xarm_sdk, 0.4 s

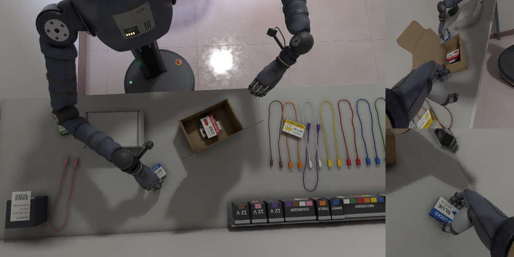R 613 -195 816, 0 0 -100, 96 29 0, 55, tips 16 13 124, 21 84 125, 4 82 125, -12 82 121, -27 80 109. L 449 356 937, 3 -8 -100, -36 93 -9, 47, tips 15 -16 124, 21 -77 125, 4 -77 125, -13 -78 122, -27 -80 109. Base. Camera 614 -19 1778, -12 7 -99, 41 91 1
right.set_servo_cartesian([612.9, -194.5, 816.2, 179.8, -0.2, 106.8])
right.set_gripper_position(487)
right.move_thumb(15.9, 13.0, 124.3)
right.move_index(20.9, 83.6, 125.4)
right.move_middle(3.8, 82.5, 125.1)
right.move_ring(-12.3, 81.8, 121.4)
right.move_little(-27.1, 79.6, 109.5)
left.set_servo_cartesian([449.3, 356.0, 937.5, -174.8, -0.1, -158.8])
left.set_gripper_position(412)
left.move_thumb(15.4, -15.8, 124.4)
left.move_index(20.7, -77.3, 125.2)
left.move_middle(3.8, -77.4, 125.3)
left.move_ring(-12.6, -78.4, 121.7)
left.move_little(-27.4, -79.9, 108.9)
base.move(0.0, 0.0, 0.0)

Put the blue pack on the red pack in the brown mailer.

right.set_servo_cartesian([610.7, -192.3, 870.2, 179.8, -0.2, 106.8])
right.set_gripper_position(354)
right.move_thumb(14.9, 24.5, 123.2)
right.move_index(20.9, 78.5, 125.2)
right.move_middle(3.9, 77.1, 124.3)
right.move_ring(-12.0, 79.8, 121.1)
right.move_little(-27.1, 79.4, 109.5)
left.set_servo_cartesian([449.4, 356.3, 937.3, -174.8, -0.1, -158.8])
left.move_thumb(15.5, -15.6, 124.4)
left.move_index(20.6, -77.4, 125.2)
left.move_middle(3.8, -77.5, 125.2)
left.move_ring(-12.6, -78.5, 121.6)
left.move_little(-27.4, -79.7, 108.9)
base.move(-0.1, 0.0, 0.0)
